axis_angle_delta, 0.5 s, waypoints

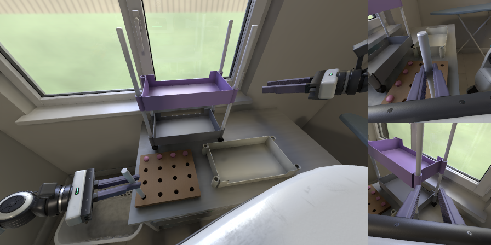R 399 -512 1143, 85 31 -42, 34 -94 0, 44. L 360 45 935, -3 -93 -36, -100 3 0, 15. Base. Head -25 44. Camera 144 -35 1372, 65 -31 -69, -42 -91 0

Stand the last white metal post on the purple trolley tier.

right position: 0.0 0.0 0.0; rotation: 0.26 -0.32 0.91 0.1
left position: 9.4 -1.6 13.4; rotation: 0.01 0.08 1.00 9.4; gripper: 0.0
